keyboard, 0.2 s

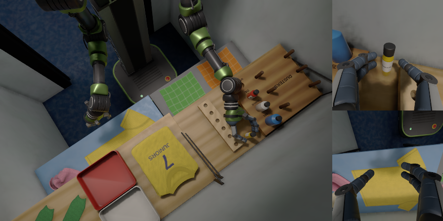R -351 1175 175, 0 100 0, 82 0 57, 60, tips 0 -39 145, 12 38 146, -12 38 146. L 366 999 84, 64 36 -68, -72 0 -69, 47, tips 0 33 145, 12 -31 146, -12 -32 147. Base. Camera 1376, 0 98 19, 100 0 0

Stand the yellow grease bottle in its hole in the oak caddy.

L> f1 x9 thumb 0 -4 0 index 0 4 0 middle 0 4 0
